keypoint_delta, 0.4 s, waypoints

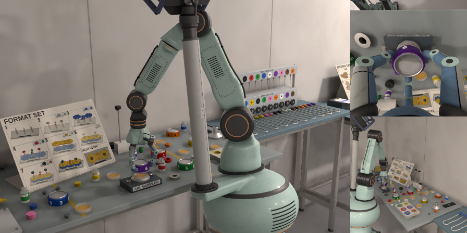R -147 603 1471, 0 100 0, -100 0 -8, 65, tips 0 -41 146, 35 20 146, -36 20 146. Base. Camera 1539, -1 27 96, 100 2 0

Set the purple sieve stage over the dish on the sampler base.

R500503500486500498515500501t500515496i482489495m518488495 B500500500
